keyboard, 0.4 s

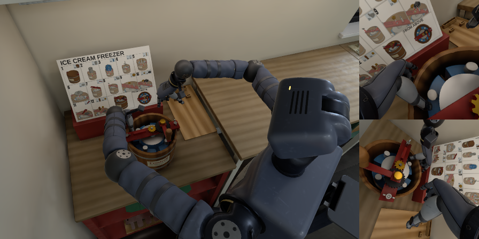R 4 796 724, 27 95 15, -96 27 -1, 68, tips 15 -10 124, 15 102 125, 6 44 74, -10 40 66, -21 39 60. L -173 921 680, 25 97 -6, 25 -12 -96, 71, tips 16 12 122, 15 -104 124, 6 -44 74, -9 -40 66, -21 -39 60. Base. Camera 1063, 5 78 62, 100 -6 0

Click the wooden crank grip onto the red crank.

L> w2 x15 thumb 0 -2 1
